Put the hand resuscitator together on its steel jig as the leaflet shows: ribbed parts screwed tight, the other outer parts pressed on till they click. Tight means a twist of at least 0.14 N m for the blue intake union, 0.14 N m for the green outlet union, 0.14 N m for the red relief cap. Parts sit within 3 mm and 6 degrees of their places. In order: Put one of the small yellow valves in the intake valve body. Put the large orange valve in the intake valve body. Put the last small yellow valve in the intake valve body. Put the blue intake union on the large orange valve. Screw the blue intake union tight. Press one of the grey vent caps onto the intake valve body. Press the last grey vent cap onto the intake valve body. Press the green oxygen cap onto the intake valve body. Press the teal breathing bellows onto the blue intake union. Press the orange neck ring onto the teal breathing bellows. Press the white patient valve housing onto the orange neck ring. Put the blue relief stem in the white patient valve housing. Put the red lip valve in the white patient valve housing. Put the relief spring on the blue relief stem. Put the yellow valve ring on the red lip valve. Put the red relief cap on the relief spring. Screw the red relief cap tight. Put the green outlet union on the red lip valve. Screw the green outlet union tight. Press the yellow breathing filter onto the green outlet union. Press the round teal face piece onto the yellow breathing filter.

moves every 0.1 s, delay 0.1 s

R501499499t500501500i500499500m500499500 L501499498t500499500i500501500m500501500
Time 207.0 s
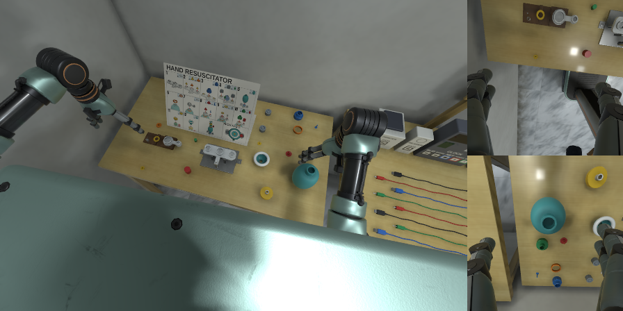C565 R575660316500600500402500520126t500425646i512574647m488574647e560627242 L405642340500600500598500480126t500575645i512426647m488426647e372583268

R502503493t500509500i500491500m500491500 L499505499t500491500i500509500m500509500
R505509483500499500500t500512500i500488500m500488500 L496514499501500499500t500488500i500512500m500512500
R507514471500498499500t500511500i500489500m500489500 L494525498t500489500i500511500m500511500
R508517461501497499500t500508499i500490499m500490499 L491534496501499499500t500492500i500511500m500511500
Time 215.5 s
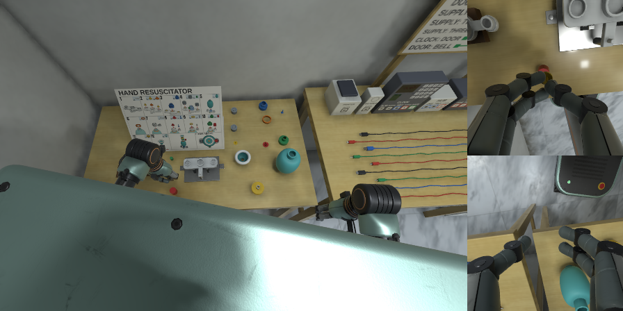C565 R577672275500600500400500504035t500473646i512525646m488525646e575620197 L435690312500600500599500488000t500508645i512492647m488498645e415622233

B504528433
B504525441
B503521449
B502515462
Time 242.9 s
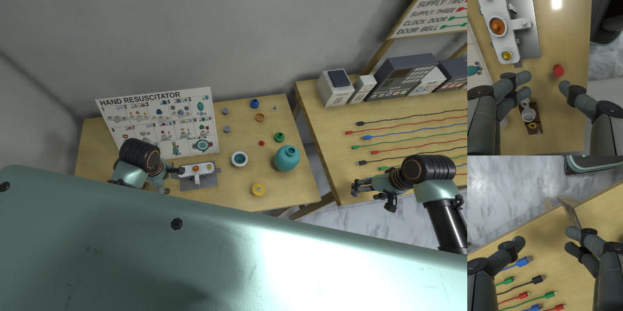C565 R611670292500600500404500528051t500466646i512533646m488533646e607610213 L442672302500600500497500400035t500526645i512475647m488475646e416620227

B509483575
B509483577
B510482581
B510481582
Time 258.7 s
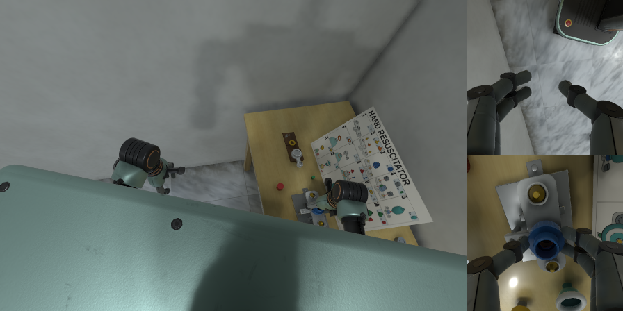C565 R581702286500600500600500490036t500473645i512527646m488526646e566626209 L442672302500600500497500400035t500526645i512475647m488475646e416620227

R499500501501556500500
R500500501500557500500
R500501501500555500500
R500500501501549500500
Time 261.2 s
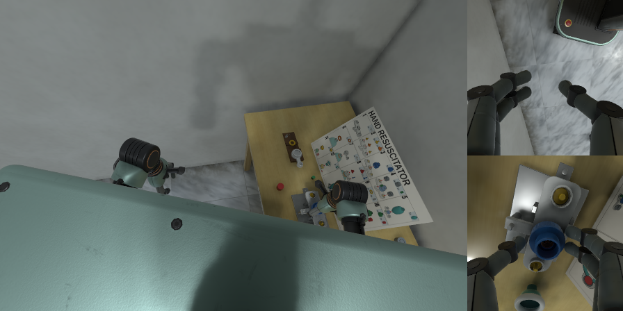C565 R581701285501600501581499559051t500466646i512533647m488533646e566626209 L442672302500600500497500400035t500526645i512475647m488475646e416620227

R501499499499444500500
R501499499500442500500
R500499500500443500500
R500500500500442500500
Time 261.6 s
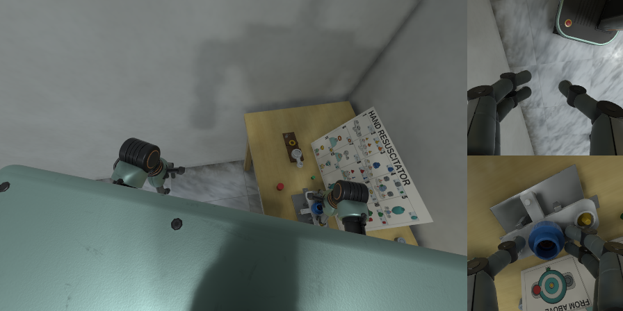C565 R582702285500600500512500599051t500466646i512533647m488533646e567626209 L442672302500600500497500400035t500526645i512475647m488475646e416620227

R500500500500443500500
R501499500500447500500
R500499500500458500500
R500499500500473500500
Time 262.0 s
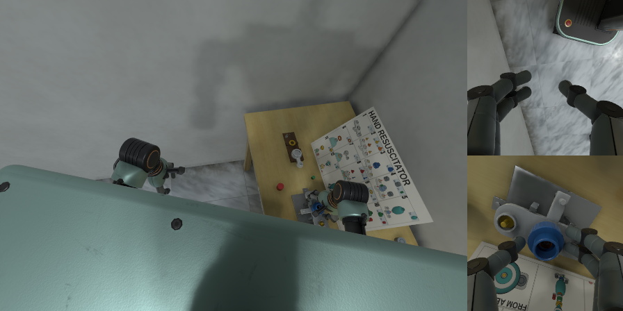C565 R582702285500600500436500576051t500466646i512533647m488533646e567626209 L442672302500600500497500400035t500526645i512475647m488475646e416620227

R500499500500487500500
R500499499500496500500
hold
R500500499
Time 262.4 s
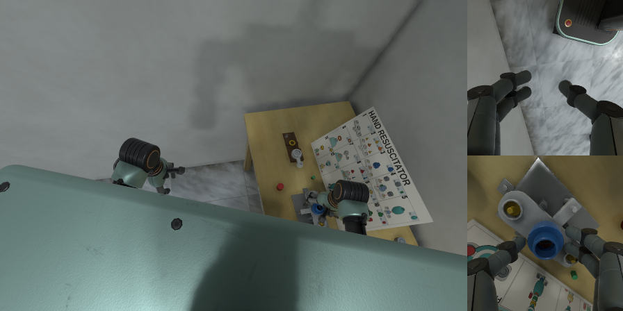C565 R582701285500600500419500558051t500466646i512533647m488533646e567626209 L442672302500600500497500400035t500526645i512475647m488475646e416620227

Rt500504500i500496500m500496500
Rt500505500i500495500
R500499500t500505500i500495500m500496500
Rt500505500i500495500m500496500
Rt500505500i500495500m500496501
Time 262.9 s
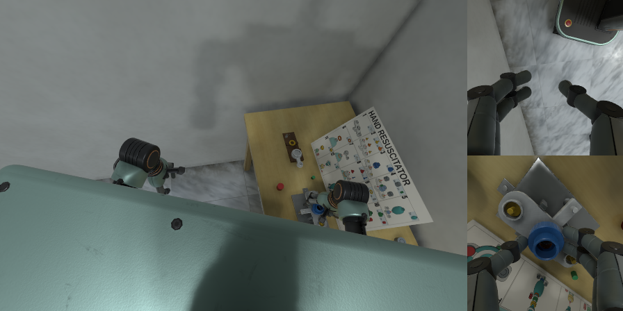C565 R582702285500600500419500558043t500470646i512529647m488530646e567626209 L442672302500600500497500400035t500526645i512475647m488475646e416620227

Rt500501500i500499500m500500501
Rt500512496i500492498m500492498
Rt500523492i500483495m500484495
R500500499500502500500t500531487i500476492m500477492
R500499499500513500500t500529488
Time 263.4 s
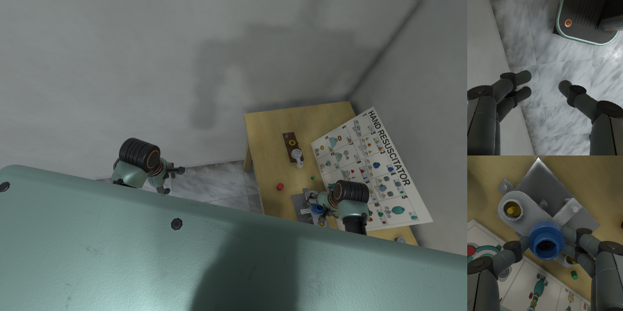C565 R582702285500600500419500558037t500473645i512527647m488527646e567626209 L442672302500600500497500400035t500526645i512475647m488475646e416620227

R499499499500527500500t500530487i500476491m500477492
R499499499500541500500i500476492
R499499499500552500500t500529488
R499500499500557500500
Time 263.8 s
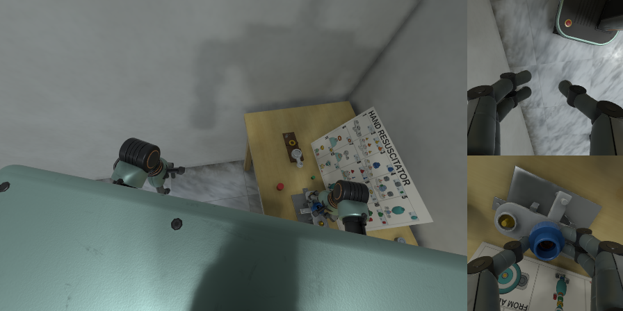C565 R582702285500600500453500588036t500474645i512527646m488527646e567626209 L442672302500600500497500400035t500526645i512475647m488475646e416620227

R499500499501557500500
R499499499501558500500
R499499499500557500500
R499499500500557500500
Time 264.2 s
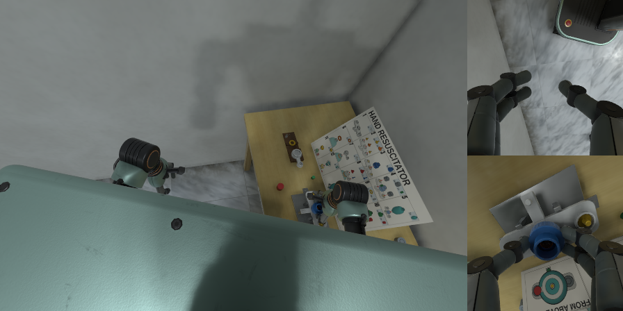C565 R581702285500600501533499594036t500474645i512527646m488527646e567626209 L442672302500600500497500400035t500526645i512475647m488475646e416620227

R499500500500557500500
R499500500500557500500
R499499500500557500500
R499499500500556500500
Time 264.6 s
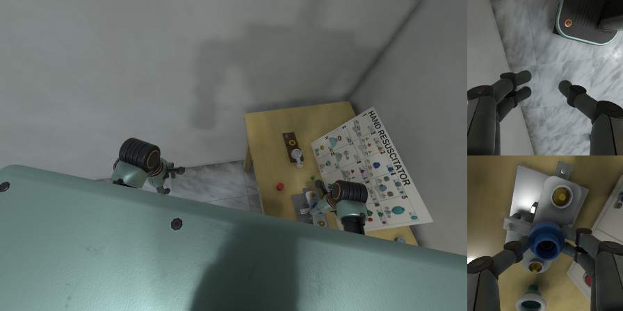C565 R581702285501600500592499539036t500474645i512527646m488527646e566626209 L442672302500600500497500400035t500526645i512475647m488475646e416620227

R499499500500557500500
R499499500501557500500
R500499500501558500500
R500499500500558500500
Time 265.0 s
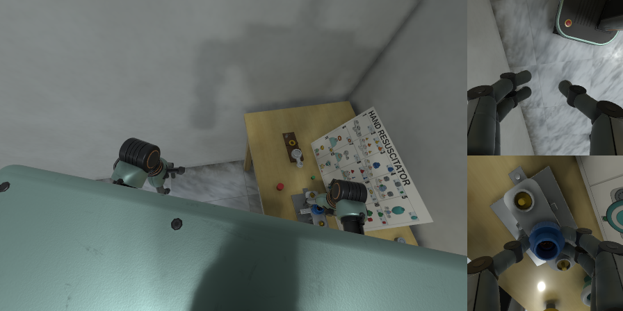C565 R581702286501600500591499459036t500474645i512527646m488527646e566626209 L442672302500600500497500400035t500526645i512475647m488475646e416620227

R500500500500557501500
R500500500500557500500
R500499500500554500500
R499499500500536500500
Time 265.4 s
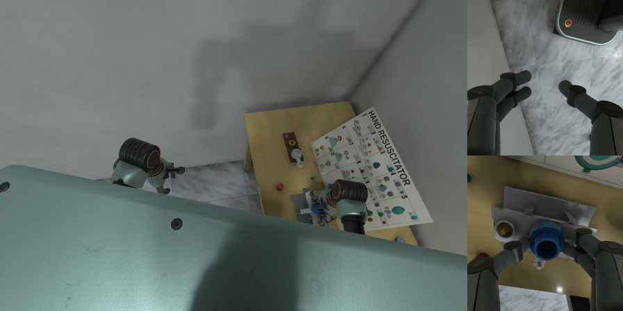C565 R581702286501600500531500405036t500474645i512527646m488527646e566626210 L442672302500600500497500400035t500526645i512475647m488475646e416620227

R499499500501516500500
hold
hold
R499499500500500500500
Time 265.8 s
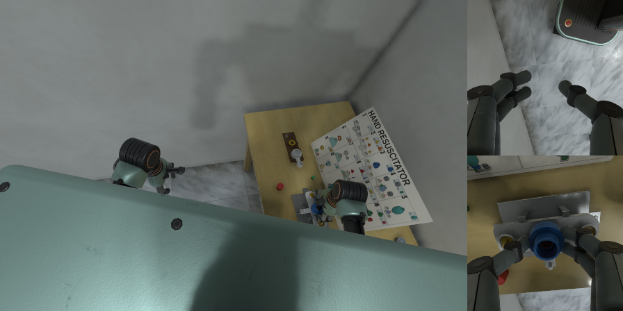C565 R581702286501600500507500400036t500474645i512527646m488527646e566626210 L442672302500600500497500400035t500526645i512475647m488475646e416620227

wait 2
Rt500522492i500481495m500482495
R499498500500498500500t500508498i500493499m500494499
R499498500500491500500t500499500i500501500m500501500
R499498500500482500500t500498500i500502500m500502500
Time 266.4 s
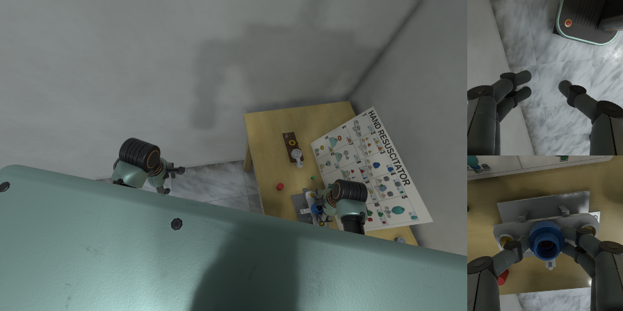C565 R581702286501600500507500400037t500473645i512527647m488527646e566626210 L442672302500600500497500400035t500526645i512475647m488475646e416620227

R499499499500466500500t500497500i500503500m500503500
R499499499500451500500t500496500i500503500m500504500
R499500499500444500500t500495500i500504500m500504500
R500500499500443500500
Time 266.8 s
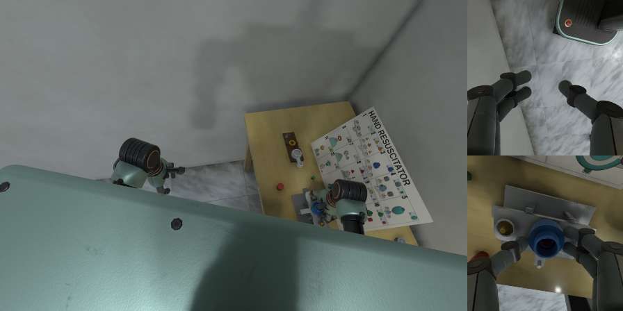C565 R581702286501600500551499414044t500470645i512531647m488531647e566626210 L442672302500600500497500400035t500526645i512475647m488475646e416620227

R500500498500443500500i500502500m500501500
R500499498500444500500
R500499498500443500500
R501500498500443500500
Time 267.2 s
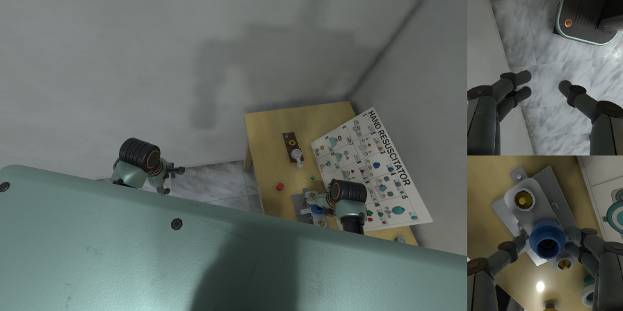C565 R581702286501600500598499480051t500466645i512534647m488533647e566626209 L442672302500600500497500400035t500526645i512475647m488475646e416620227

R501500499500442500500
R501500499499443500500
R500499499499443500500
R500499499500444500500
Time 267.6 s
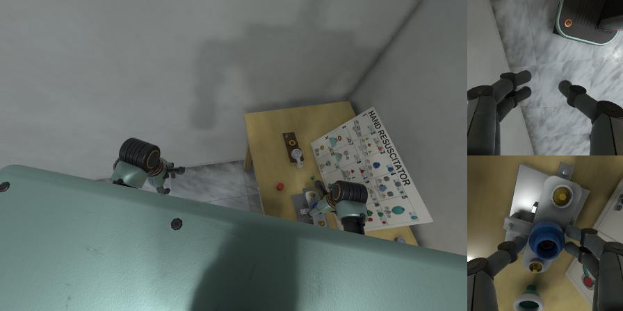C565 R581702285501600500581499559051t500466645i512534647m488533647e566626209 L442672302500600500497500400035t500526645i512475647m488475646e416620227

R501499499500444500500
R501499499500443500500
R501499500500442500500
R501500500500442500500
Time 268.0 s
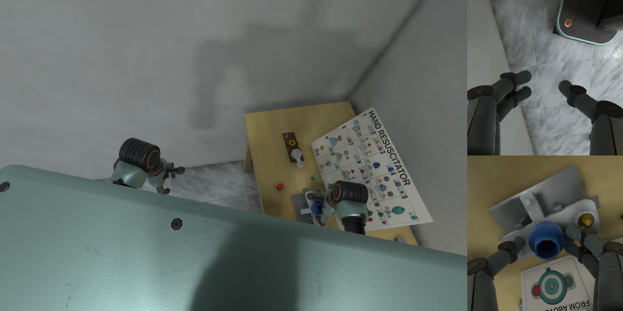C565 R582702285501600500512500599051t500466645i512534647m488533647e567626209 L442672302500600500497500400035t500526645i512475647m488475646e416620227

R501500500500444500500
R500499500500446500500
R500499500500459500500
R500499500500473500500
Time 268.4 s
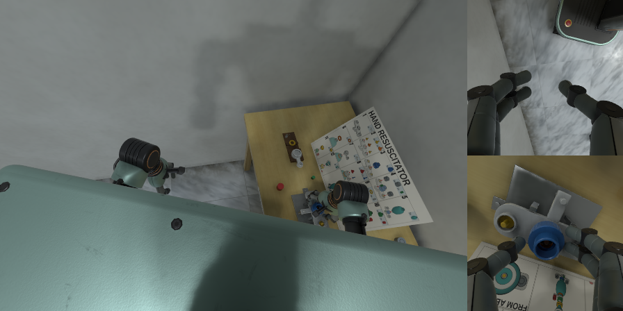C565 R582702285500600500436500577051t500466645i512534647m488533647e567626209 L442672302500600500497500400035t500526645i512475647m488475646e416620227

R500500500500487500500
hold
hold
hold
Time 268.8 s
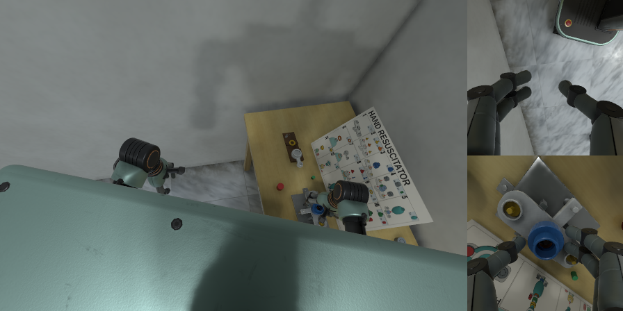C565 R582702286500600500418500558051t500466645i512534647m488533647e567626209 L442672302500600500497500400035t500526645i512475647m488475646e416620227

Rt500505500i500495500m500495500
hold
Ri500495500m500495500
Rt500505500i500495500m500495500
Rt500499500i500494500m500495500
Rt500499500i500498500m500499500
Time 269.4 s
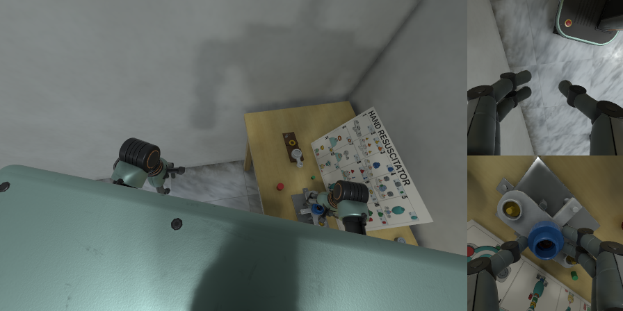C565 R582702286500600500419500558041t500470645i512529647m488528647e567626209 L442672302500600500497500400035t500526645i512475647m488475646e416620227

Rt500511497i500492498m500492498
R500499499t500524492i500485495m500485495
Rt500532487i500478492m500478492
Rt500529488i500478492
